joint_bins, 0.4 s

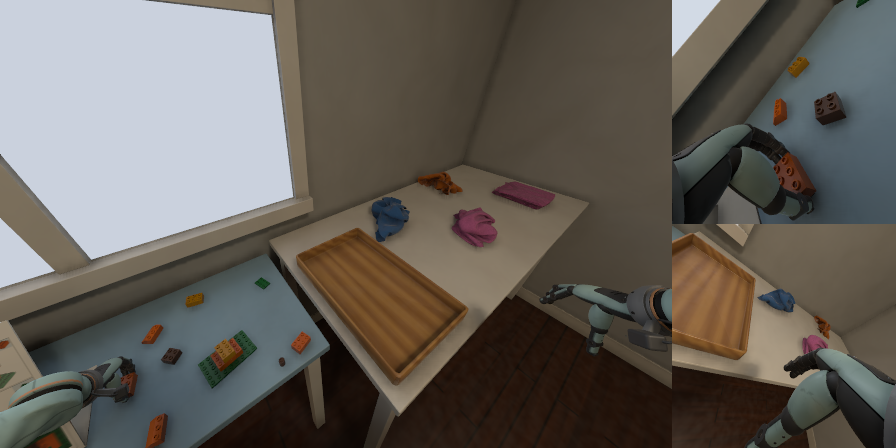R joints 3 144 -34 127 57 0 76, 379 -439 257, 0 0 -100, 100 0 0, 81, tips 13 -10 103, 18 89 104, 3 90 105. L joints -10 69 -11 105 42 -54 75, 377 503 17, -1 1 -100, -90 -44 0, 48, tips 13 -6 105, 17 -67 105, 3 -67 105. Torso joints 246. Base. Head -1 28. Camera 148 -1 649, 82 -1 -58, -1 -100 0

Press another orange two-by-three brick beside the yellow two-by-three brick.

128 128 128 128 128 128 128 255 128 128 128 128 128 128 128 128 128 124 135 134 136 135 122 133 95 128 119 127 128 134 127 128 131 127 128 128 128 128 128 128
